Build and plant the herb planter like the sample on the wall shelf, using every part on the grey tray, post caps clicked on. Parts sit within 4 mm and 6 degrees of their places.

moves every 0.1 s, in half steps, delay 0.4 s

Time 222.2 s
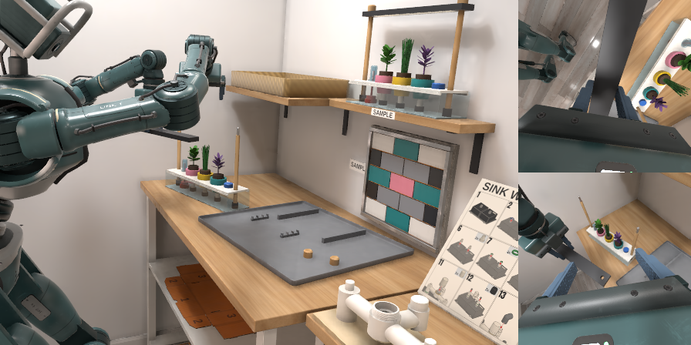C514 R462534606494562578600500508097e463528494 L425564635500600500564500577039e361541655

R500500500500500500460 L573482579502508499500
R500500500500500500460 L574478581501508497500
R500500500500500500460 L571478579499508498500e571466480
R500500500500500500460 L571476579501508497500e575458473
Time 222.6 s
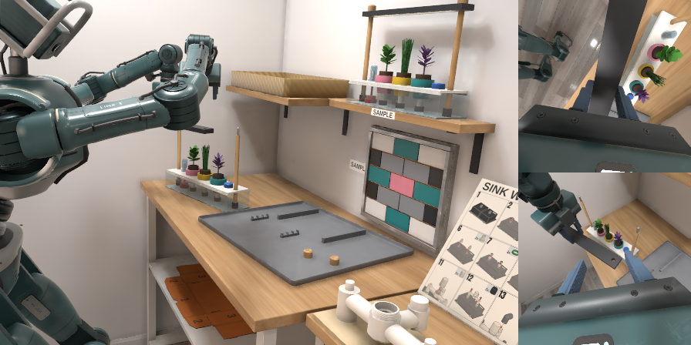C514 R462534606494562578600500508061e463528494 L437559649499600500568501573039e371537654

R500500500500500500466 L567478573504508499500
L556486561502506499500
L537504540502504499500
L520518523502504499500
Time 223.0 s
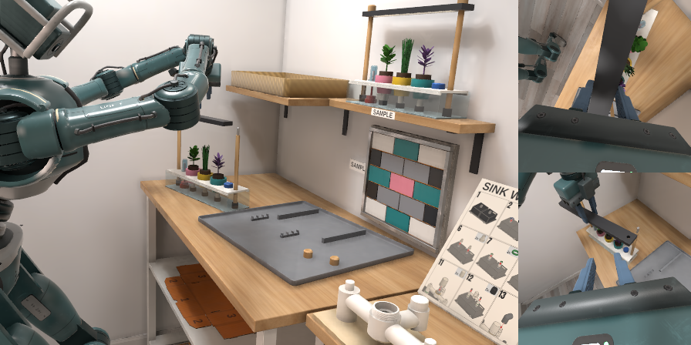C514 R462534606494562578600500508029e463528494 L450555665499600499572501570039e382532652

L508516510
hold
hold
L500498500
